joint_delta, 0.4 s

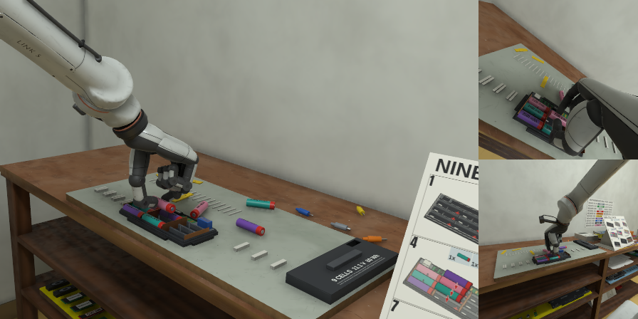R joints -4 -9 134 -26 21 22, 540 31 52, 2 -1 -100, 99 -10 2, 3, tips 24 48 154, 26 81 156, 9 64 89, -14 60 80, -31 59 72. Torso joints 372. Base. Camera -110 -701 437, 74 61 -28, 64 -76 5

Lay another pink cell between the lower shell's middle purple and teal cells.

R516499507566484417497t501509496i501492496m500500500r500500500l501500500 B500500500
